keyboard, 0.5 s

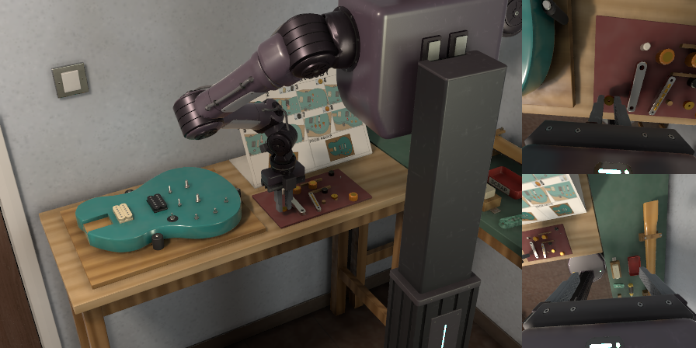R 489 637 1672, 0 100 0, 93 0 37, 110. L 28 1003 1459, 0 100 0, 89 0 45, 17. Base. Camera 1045, -2 52 85, 100 3 0

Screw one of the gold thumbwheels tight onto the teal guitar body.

L> a92 r48 w13 x17
